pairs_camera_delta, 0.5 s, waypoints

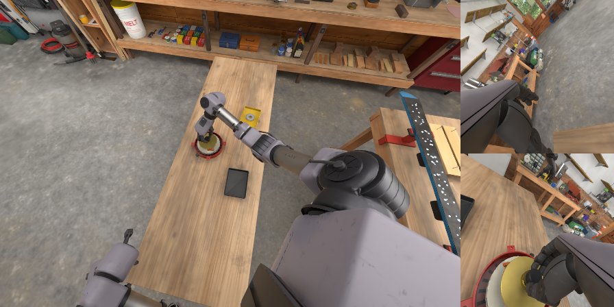R -127 -85 847, 0 41 91, -70 65 -29, 20, tips 15 29 124, 22 64 125, 5 63 125, -12 42 56, -27 39 52. L -406 409 552, -4 61 79, 97 -16 17, 96, tips 15 12 123, 26 -105 124, 5 -106 125, -16 -106 122, -40 -102 103. Base. Camera 831, 0 -41 -91

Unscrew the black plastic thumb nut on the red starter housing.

R: position x=-1 y=-1 z=+0 rotation rx=-0.4 ry=-6.3 rz=-13.9 grip=+4 thumb thumb_x=-1 thumb_y=-2 thumb_z=+0 index index_x=+0 index_y=+2 index_z=-1 middle middle_x=+0 middle_y=+3 middle_z=+0 ring ring_x=+0 ring_y=+0 ring_z=+0 little little_x=+0 little_y=+0 little_z=+1 | L: position x=+0 y=+0 z=+0 rotation rx=+0.0 ry=+0.1 rz=+0.0 thumb thumb_x=+0 thumb_y=+0 thumb_z=+0
